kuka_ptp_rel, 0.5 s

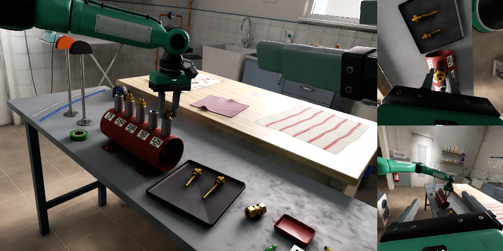R joints 37 25 -14 128 -88 65 -36, 480 -52 1282, 15 99 -7, 94 -12 33, 110. L joints 86 53 -95 72 90 -82 -82, 683 460 991, 0 0 -100, -98 18 0, 30. Torso joints 714. Camera 247 -172 1291, 58 71 -40, 80 -60 11

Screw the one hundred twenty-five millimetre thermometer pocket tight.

R: PTP_REL {A1 -0.19, A2 0.04, A3 0.06, A4 -0.02, A5 0.05, A6 -0.03, A7 -0.19}
L: PTP_REL {A1 -0.77, A2 -0.05, A3 1.10, A4 -0.33, A5 -0.19, A6 -0.11, A7 9.38}
L: GRIP(45.3)
SET_torso({t1 1.0})
